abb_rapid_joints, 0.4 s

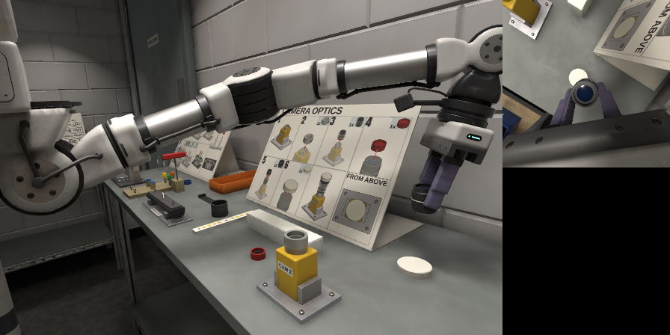R joints 9 107 98 51 67 111 -14, 743 -329 121, -21 21 -95, 72 70 0, 37. Torso joints 595. Base. Camera 249 -555 289, 55 81 -22, 82 -57 -6
MoveAbsJ [8.5,107.1,98.5,51.2,67.2,111.1,-14.2], vmax, fine, tool0;
g_MoveTo 36.5;
Set_torso [595.0];
Set_base [0.0,0.0,0.0];

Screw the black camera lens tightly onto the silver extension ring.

MoveAbsJ [-6.1,112.1,94.3,75.6,50.8,97.3,-70.8], vmax, fine, tool0;
g_MoveTo 26.6;
Set_torso [593.3];
Set_base [-0.1,0.1,0.0];
